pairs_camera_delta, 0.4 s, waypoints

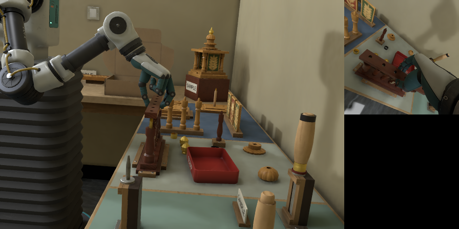R -47 -33 897, -6 97 23, 100 7 -2, 25, tips 15 27 124, 24 67 125, 7 67 125, -10 43 56, -22 42 51. Base. Camera 1117, 7 -97 -23

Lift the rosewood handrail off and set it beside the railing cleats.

position x=+5 y=-14 z=-14 rotation rx=+0.0 ry=+0.5 rz=+0.2 grip=-15 thumb thumb_x=+2 thumb_y=+18 thumb_z=-5 index index_x=-1 index_y=-9 index_z=-2 middle middle_x=-1 middle_y=-9 middle_z=-3 ring ring_x=+0 ring_y=+0 ring_z=+0 little little_x=+0 little_y=+0 little_z=+0 | base forward=+0 left=+0 turn_left=+0.0
